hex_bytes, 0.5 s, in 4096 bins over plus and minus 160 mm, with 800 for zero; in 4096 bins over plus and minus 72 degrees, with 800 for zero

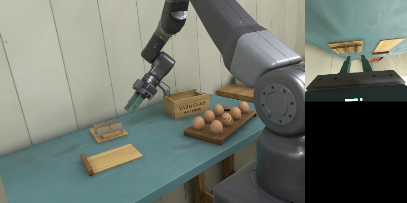R -126 314 923, -68 66 -32, 42 -1 -91, 32. Base. Camera 405, -3 30 95, 99 11 0

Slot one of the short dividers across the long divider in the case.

6AF847A357FF6FA7E7B68800800800
